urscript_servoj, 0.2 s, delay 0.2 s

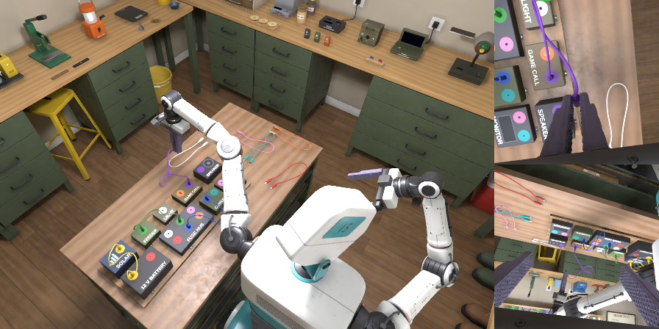R joints 85 20 -33 94 111 -96 -17, 382 21 381, -15 78 -61, -98 -19 0, 128. L joints 119 34 80 50 62 100 91, 270 725 230, -8 1 -100, 0 100 1, 11. Torso joints 359. Base. Camera -359 -79 1325, 52 36 -77, 58 -81 1
servoj([1.4825, 0.3446, -0.5802, 1.6490, 1.9411, -1.6831, -0.2904]) # right
rq_move(0) # right
servoj([2.0838, 0.5893, 1.3893, 0.8745, 1.0864, 1.7438, 1.5839]) # left
rq_move(233) # left
set_torso([0.359])
set_base([0.000, 0.000, 0.0000])

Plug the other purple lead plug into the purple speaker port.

servoj([1.4835, 0.3435, -0.5808, 1.6486, 1.9409, -1.6829, -0.2898]) # right
servoj([1.8610, 0.4126, 1.4071, 0.7944, 0.9836, 1.7732, 1.5027]) # left
rq_move(255) # left
set_base([0.000, 0.000, -0.0001])
